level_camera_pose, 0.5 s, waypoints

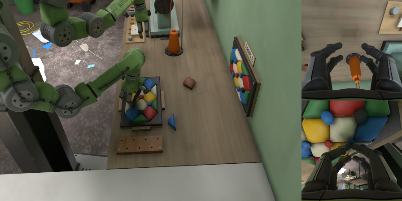R -150 863 950, -19 97 14, -59 0 -81, 0, tips 18 -9 146, 18 6 145, -18 9 146, -18 -9 146. L -83 775 1393, 7 99 7, -1 -7 100, 46, tips 18 31 146, 18 -31 147, -18 -31 146, -18 31 146. Base. Camera 1704, -4 68 73, 100 6 0
R462716488481597514441500419000t500500500i500500500m500500500r500500500 L479694598507599507499493600046t500500500i500500500m500500500r500500500 B500500500

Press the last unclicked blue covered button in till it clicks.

R462718487481597514441500419007t500499500i500506503m500501500r500499500 Lm500501500
